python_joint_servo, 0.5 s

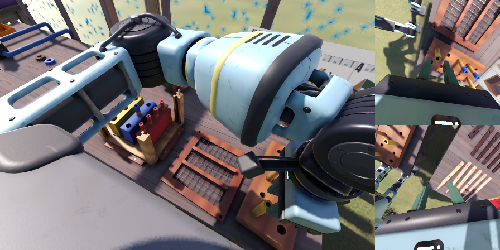R joints 152 65 -98 105 -70 108 -2, 440 -368 302, 0 0 -100, 70 -72 0, 48. L joints 121 2 -84 110 94 -95 27, 337 -67 154, 1 0 -100, 99 15 1, 29. Torso joints 385. Base. Head 29 52. Camera 189 36 481, 55 30 -78, 48 -88 0
right.servo_j([2.656, 1.141, -1.703, 1.841, -1.219, 1.889, -0.030])
right.gripper.move(0.048)
left.servo_j([2.114, 0.035, -1.465, 1.912, 1.643, -1.659, 0.463])
left.gripper.move(0.029)
torso.move(0.385)
base.move(0.000, 0.000, 0.000)
head.move(0.500, 0.899)

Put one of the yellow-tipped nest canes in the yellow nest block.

left.servo_j([2.099, 0.038, -1.479, 1.916, 1.624, -1.648, 0.464])
